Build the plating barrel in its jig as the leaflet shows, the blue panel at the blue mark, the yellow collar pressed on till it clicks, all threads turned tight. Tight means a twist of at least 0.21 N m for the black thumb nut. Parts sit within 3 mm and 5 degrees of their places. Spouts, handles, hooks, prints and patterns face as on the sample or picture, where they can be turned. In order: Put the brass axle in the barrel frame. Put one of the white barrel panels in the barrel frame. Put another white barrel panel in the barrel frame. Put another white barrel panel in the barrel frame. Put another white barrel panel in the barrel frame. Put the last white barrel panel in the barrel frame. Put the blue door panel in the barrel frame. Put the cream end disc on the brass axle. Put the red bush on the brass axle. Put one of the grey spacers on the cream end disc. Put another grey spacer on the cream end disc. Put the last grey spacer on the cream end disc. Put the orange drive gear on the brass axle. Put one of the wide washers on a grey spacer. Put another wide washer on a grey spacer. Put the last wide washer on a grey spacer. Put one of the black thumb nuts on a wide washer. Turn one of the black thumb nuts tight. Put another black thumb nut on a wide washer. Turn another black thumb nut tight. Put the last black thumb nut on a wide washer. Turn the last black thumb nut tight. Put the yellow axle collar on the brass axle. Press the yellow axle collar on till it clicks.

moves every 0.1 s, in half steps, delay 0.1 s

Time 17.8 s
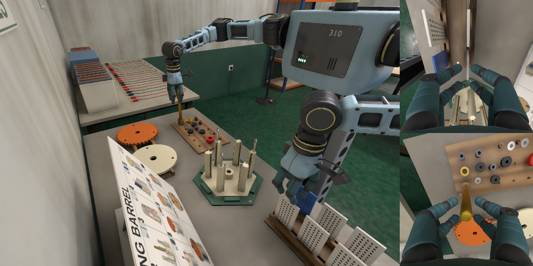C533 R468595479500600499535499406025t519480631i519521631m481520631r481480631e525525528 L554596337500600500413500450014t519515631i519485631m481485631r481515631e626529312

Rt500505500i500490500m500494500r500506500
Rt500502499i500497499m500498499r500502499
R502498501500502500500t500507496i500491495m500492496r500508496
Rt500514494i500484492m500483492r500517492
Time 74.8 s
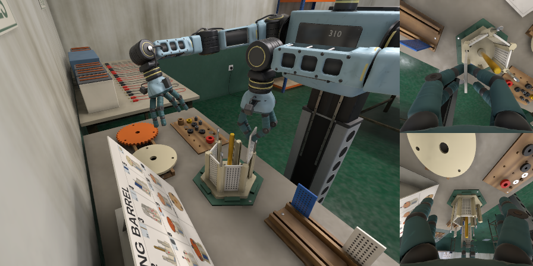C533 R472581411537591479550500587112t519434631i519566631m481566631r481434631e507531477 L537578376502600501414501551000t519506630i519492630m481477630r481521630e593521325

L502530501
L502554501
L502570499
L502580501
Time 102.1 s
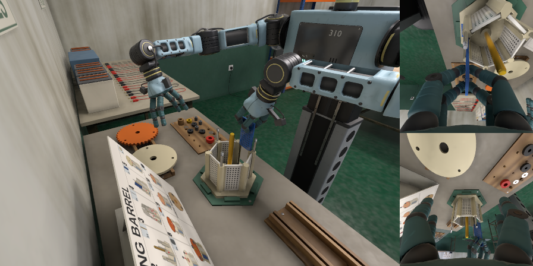C533 R472581411537591479550500587112t519434631i519566631m481566631r481434631e507532477 L535581392478590537414501448000t518508629i519494629m481493630r481508631e602530319

Lm500493499r500507499
Lm500492499r500508499
Lm500490501r500511501
Lm500493501r500508501
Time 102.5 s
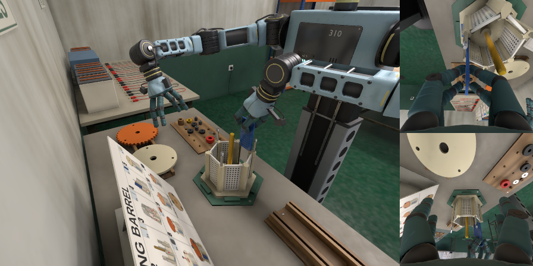C533 R472581411537591479550500587112t519434631i519566631m481566631r481434631e507532477 L535581392478590537414501448000t518508629i519494629m481485629r481516629e602530319

hold
hold
L502514501
L502530501
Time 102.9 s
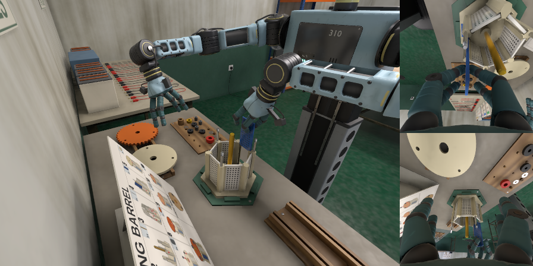C533 R472581411537591479550500587112t519434631i519566631m481566631r481434631e507532477 L535581392478590537414501448000t518508629i519494629m481479630r481523630e602530319

L502554501
L502570501
L502582501
L504584501e498530508
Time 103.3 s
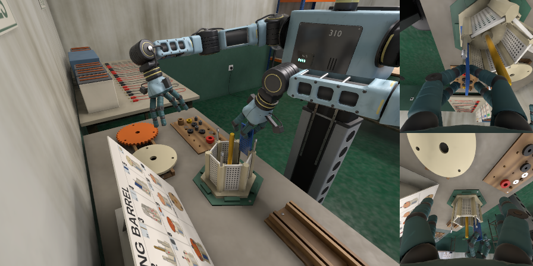C533 R472581411537591479550500587112t519434631i519566631m481566631r481434631e507532477 L535592392478590537414501448000t518508629i519494629m481479630r481523630e602534320

L504578499
L504566499
L502552501
L502538501
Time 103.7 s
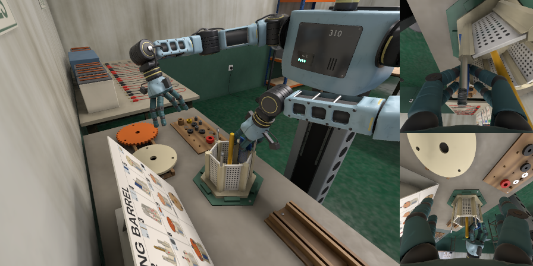C533 R472581411537591479550500587112t519434631i519566631m481566631r481434631e507532477 L535603392478590537414501448000t518508629i519494629m481479630r481523630e602539321

L502522501
L504516501
hold
hold
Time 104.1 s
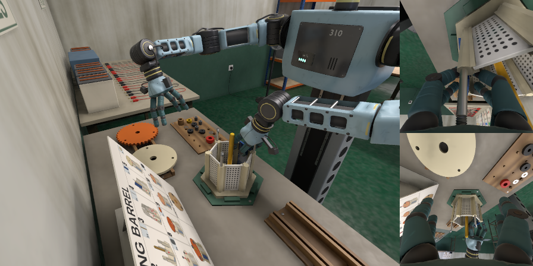C533 R472581411537591479550500587112t519434631i519566631m481566631r481434631e507532477 L535605392479591536414501448000t518508629i519494629m481479630r481523630e602539322

L502506501t500484492i500527482r500499500
L499498502498498499500i500526483
L499498504482498491500
L496500507466500481500
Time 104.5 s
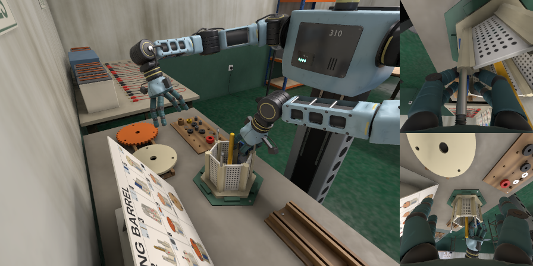C533 R472581411537591479550500587112t519434631i519566631m481566631r481434631e507532477 L535605392480591535415501448000t518508630i519494630m481479630r481522630e600539323

L496506509455500474500
L496508509453500473500t500490496i500517491
L498510506466500481500
L501512502480500489500
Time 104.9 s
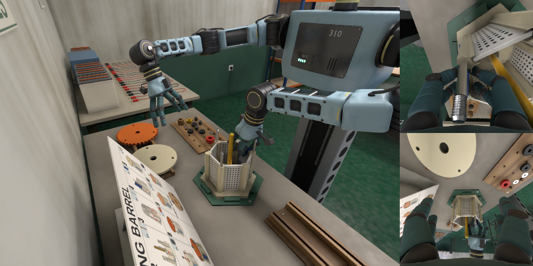C533 R472581411537591479550500587112t519434631i519566631m481566631r481434631e507532477 L534606393493599513415501448000t518509630i519493630m481479630r481522630e588535331

L502512501
L502512499
hold
hold
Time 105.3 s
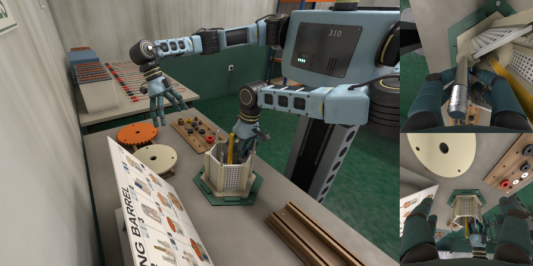C533 R472581411537591479550500587112t519434631i519566631m481566631r481434631e507532477 L534608393496600508415500448000t518509630i519493630m481479630r481522630e586536333

L502504501
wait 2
Lt500502500i500499500m500501501r500499501
hold
Li500499500
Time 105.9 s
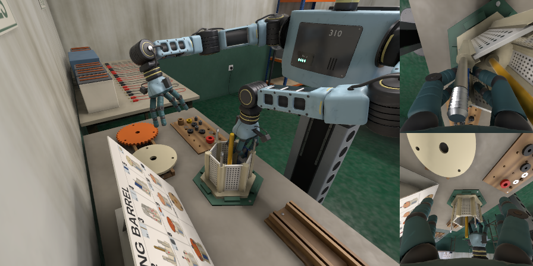C533 R472581411537591479550500587112t519434631i519566631m481566631r481434631e507532477 L534608393496600507415500448002t518510630i519492630m481480630r481522631e586536333

Lt500502500i500499500
Lt500502499m500501500r500499500
Li500499500
Lt500501500i500499500m500501500r500499500
hold
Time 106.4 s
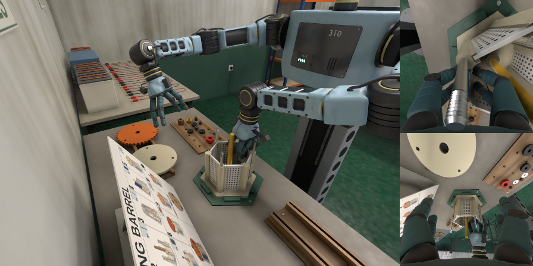C533 R472581411537591479550500587112t519434631i519566631m481566631r481434631e507532477 L534609393496600508415500448007t518513629i519490630m481481631r481520631e586536333

Lt500501501i500499500m500501500r500499500
Lt501502501i500498500m500501500r500499500
Lr500499500
Li500498500m500501500r500499500
Li500497500m500501500r500498500
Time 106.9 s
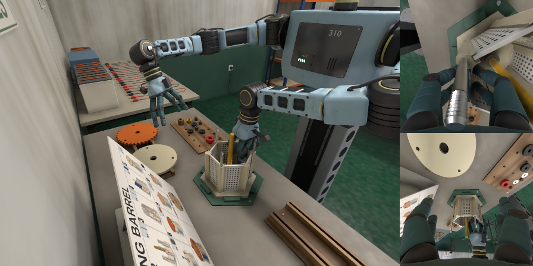C533 R472581411537591479550500587112t519434631i519566631m481566631r481434631e507532477 L534609393496600508415500448010t519515630i519489630m481482631r481519631e586536333

hold
Li500497500m500501500
Rt500512501i500497500m500499499r500503500 Li500498501m500501500r500498500
Rt500514501i500486503m500488503r500505500
Rt500514500i500477505m500477505r500505500 Lm500501500
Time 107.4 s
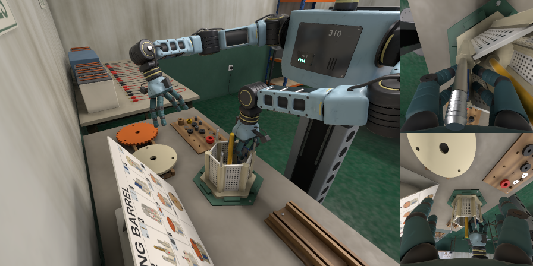C533 R472581411537591479550500587108t519440632i519564631m481565631r481436631e507532477 L534609393496600508415500448013t519515631i519485631m481483631r481518631e586536333

Rt500512499i500477504m500477505r500507501 Lm500501500
Ri500477502m500477503r500508501 Lr500498500
Ri500477500m500477500r500508500 Lm500501500
Rt500502500i500480499m500481499r500507500
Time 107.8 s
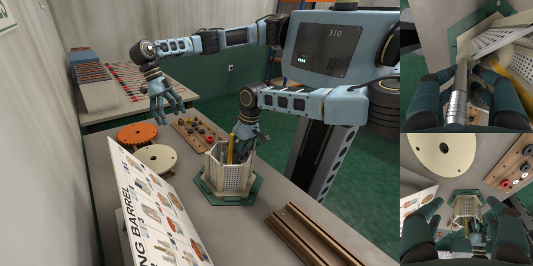C533 R472581411537591479550500587064t519455631i519535636m481537637r481445632e507532477 L534609393496600508415500448014t519515631i519485631m481484631r481517632e586536333

Ri500484498m500485498r500507500 Lr500498500
Ri500489497m500489497r500508499 Lr500497499
Ri500492497m500491497r500507499
Ri500494497m500492496 Lr500497499
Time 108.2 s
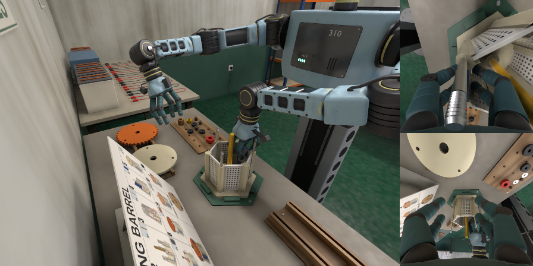C533 R472581411537591479550500587048t519455631i519520634m481522634r481452632e507532477 L534609393496600508415500448014t519515631i519485631m481484631r481517632e586536333

Lm500501500r500497499
hold
hold
R505494497506516502500 L504482501t500513501i500488500m500487500r500513500
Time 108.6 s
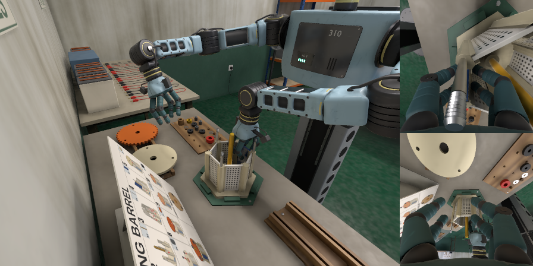C533 R472581411537591479550500587044t519455631i519516631m481515631r481456631e507532477 L534609393496600508415500448014t519515631i519485631m481484631r481516631e586536333

R508492492510536503500 L504460501t500515501i500486500m500483500r500517500
R512508487518562503500 L502426501m500486500r500517499
R513530481522580502500 L504400501m500494500r500507500
R514550477527592499500 L502380499r500501500
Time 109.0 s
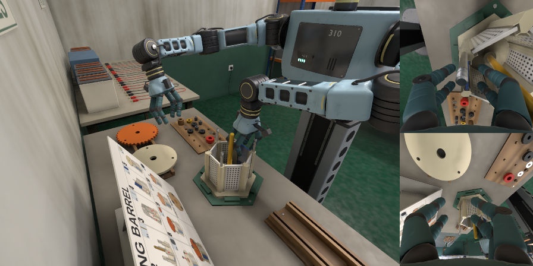C533 R473582409529593478572494569044t519455631i519515631m481515631r481456631e507532480 L534599393496600508415500448041t519529632i519472631m481469631r481532631e586532332

R515556475528598495500e501510496 L499372498500496500500m500501500r500498500
R515556475527600491500 L481382487503474495500r500498500
R512552476526600486500 L461400475505450489500e487454509
R512552478523598483500 L437434463510424484500
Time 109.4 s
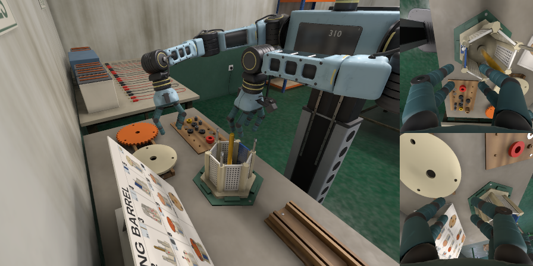C533 R475592405521595479597482518044t519455631i519515631m481515631r481456631e507534479 L531579391497600508421503438043t519530632i519471631m481470631r481530631e586523331

R510552478521598481500 L421462455513412483500
R512556478518598478500 L414484451517404484500
R512558478515600475500 L416492451518402486500
R512564476509600473500 L420500450519400490500
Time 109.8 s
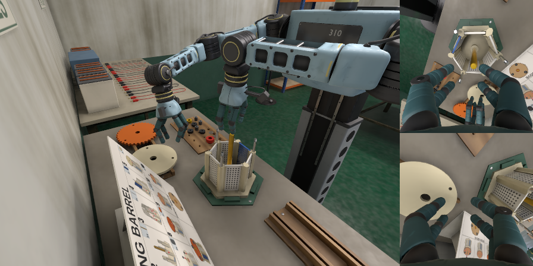C533 R476601402521595478588472462044t519455631i519515631m481515631r481456631e508537476 L518575384501599516463515408043t519530632i519471631m481470631r481530631e583522335

R512570478507594473500 L423504453520400493500
R510566484504572478500 L427512454521400497500
R507556489502546486500 L430520457523402500500
R505536497 L436538459522404504500
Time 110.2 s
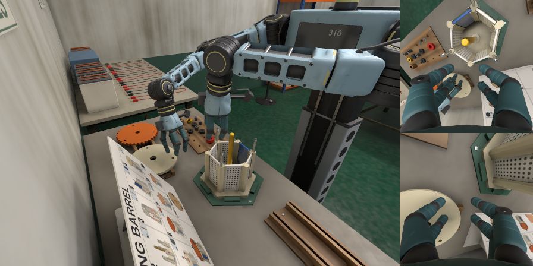C533 R477612398523593472558464427044t519456631i519515631m481515631r481456631e510543474 L505576377492596527519527406043t519530632i519471631m481470631r481530631e581524336

L445552465519412505500
L465558476513434505500
L483554487509460504500
L495536495
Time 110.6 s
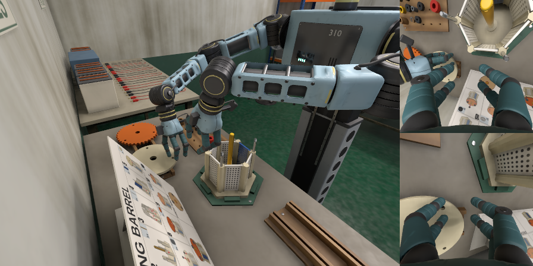C533 R477615398522593471555463425044t519456631i519515631m481515631r481456631e510544474 L497584372479593529554536424043t519530632i519471631m481470631r481530631e582529336

hold
R502498501
L504500501
L504500501
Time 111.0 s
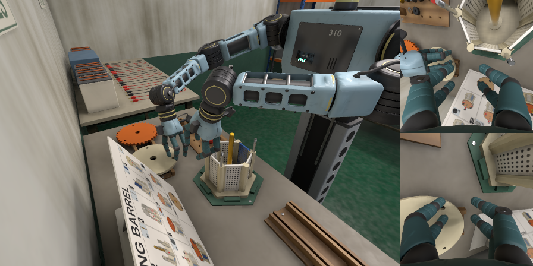C533 R477615398522593471555463425044t519456631i519515631m481515631r481456631e510544473 L496587372478593530556537426043t519530632i519471631m481470631r481530631e583531336

hold
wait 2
B503498498
B511492493
B523483485
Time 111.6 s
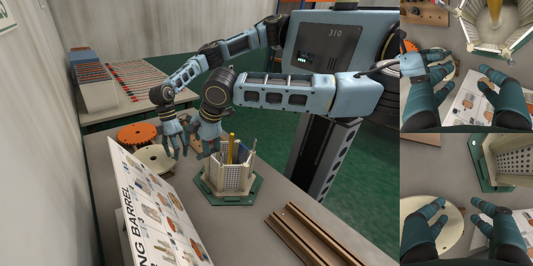C533 R477615399522593471555463425044t519456631i519515631m481515631r481456631e509544474 L496587373477593530555537425043t519530632i519471631m481470631r481530631e580531336

B533474477
B540469473
B541468472
B537471475
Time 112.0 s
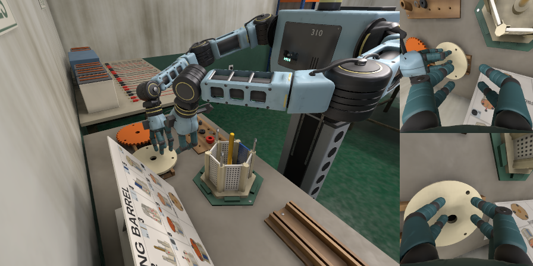C533 R456615410520593469550463422044t519456631i519515631m481515631r481456631e492544484 L473587383480593531550537422043t519530632i519471631m481470631r481530631e554531342

B527478481
B515489490
hold
hold
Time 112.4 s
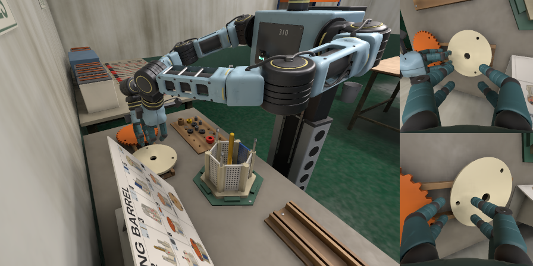C533 R442615420519593468546463420044t519456631i519515631m481515631r481456631e484544491 L458587393482593532547537420043t519530632i519471631m481470631r481530631e541531344

hold
hold
hold
hold
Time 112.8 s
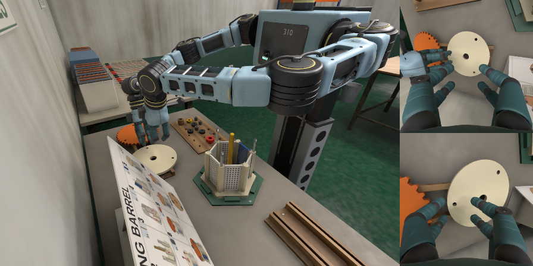C533 R444615419519593469547463419044t519456631i519515631m481515631r481456631e485544490 L460587391481593532547537420043t519530632i519471631m481470631r481530631e541531345

hold
hold
hold
hold
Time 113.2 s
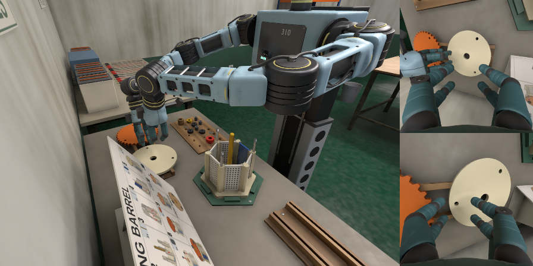C533 R443615419519593468547463419044t519456631i519515631m481515631r481456631e485544491 L459587392481593532547537420043t519530632i519471631m481470631r481530631e541531345

hold
Lt500510500i500510500m500510500r500511500
Lt500515500i500514500m500514500r500514500
Lm500513500
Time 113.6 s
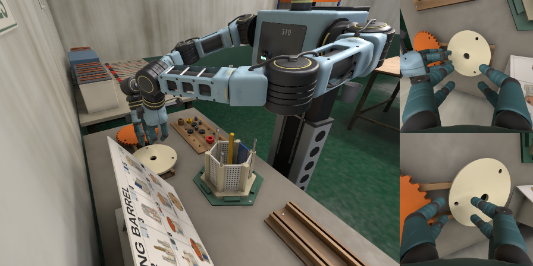C533 R443615419519593468547463419044t519456631i519515631m481515631r481456631e485544490 L459587392481593532547537420044t519534632i519475631m481474631r481534631e541531345

hold
hold
hold
Lr500501500
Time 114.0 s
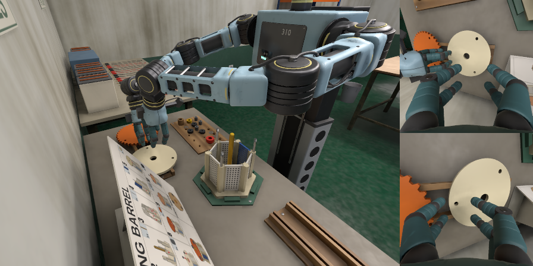C533 R443615419519593468547463419044t519456631i519515631m481515631r481456631e485544490 L459587392481593532547537420044t519544632i519485631m481484631r481544631e541531345

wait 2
R502504499 L502512499
R503508497 L502526499
R503516495 L502550499
R503520495 L502566499
R503524497 L503588497
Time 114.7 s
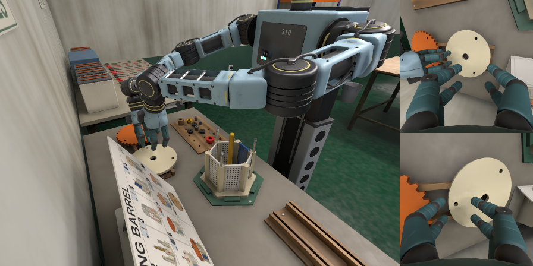C533 R443617419519593468546463419044t519456631i519515631m481515631r481456631e485545489 L459592391481593532547537420044t519544632i519485631m481484631r481544631e541534346

R502526499 L505602497
R502526501 L503604497
R504524501 L503596497
R505516497 L502582499
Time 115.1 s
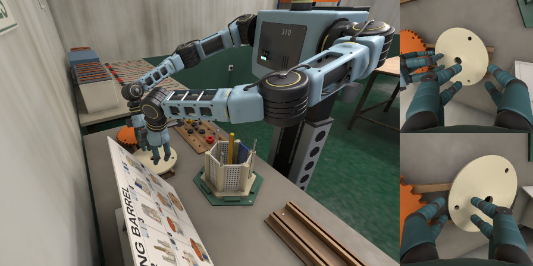C533 R443621419519593468546463419044t519456631i519515631m481515631r481456631e486547487 L459608391482593532547537420044t519544632i519485631m481484631r481544631e541542350

R508510494 L505568497
R508504492 L502554501
R508500492 L502544501
R509500490 L498528508
